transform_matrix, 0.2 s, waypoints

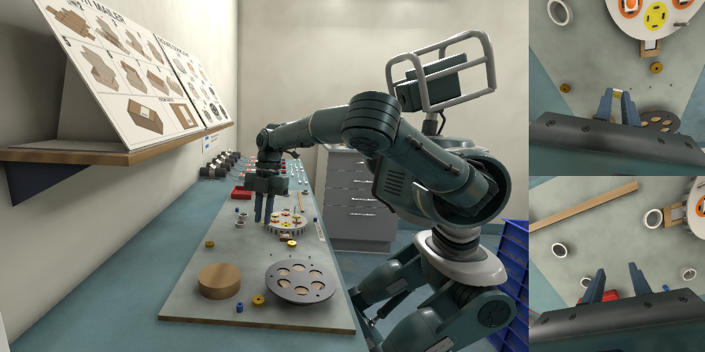R 476 -205 88, 0 0 -100, 9 100 0, 42. L 493 140 96, 6 17 -98, -94 35 0, 16. Base. Camera 455 828 392, 5 -97 -25, -100 -6 3
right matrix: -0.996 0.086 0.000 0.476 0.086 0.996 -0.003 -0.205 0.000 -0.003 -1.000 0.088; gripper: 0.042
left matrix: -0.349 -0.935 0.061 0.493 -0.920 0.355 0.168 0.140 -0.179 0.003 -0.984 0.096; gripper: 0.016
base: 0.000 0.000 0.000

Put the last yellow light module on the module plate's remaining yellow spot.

right matrix: -0.995 0.105 0.000 0.494 0.105 0.995 -0.006 -0.252 0.000 -0.006 -1.000 0.081
left matrix: -0.192 -0.981 0.032 0.463 -0.965 0.194 0.176 0.096 -0.179 0.003 -0.984 0.097; gripper: 0.010
